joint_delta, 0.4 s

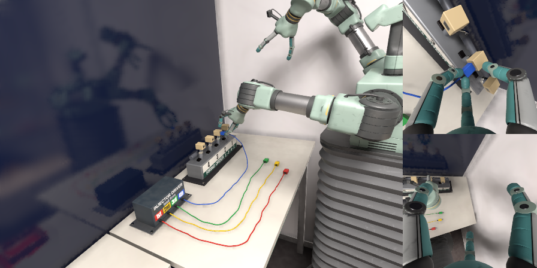R joints 145 18 -95 97 -136 137 -46, 467 -115 566, 65 -35 -68, -45 -89 3, 142, tips 0 -82 147, 71 41 147, -71 41 147. L joints 98 4 -110 74 -141 81 66, 687 1 175, 64 10 -77, 76 11 64, 33, tips 0 35 147, 12 -17 149, -9 -16 148. Torso joints 408. Base. Camera -28 975 630, 63 -69 -36, -76 -64 -11

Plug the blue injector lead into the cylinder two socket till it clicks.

R496499499496499497499500 L496504493515471498526476t500501500i488517493m510515493 B500500500
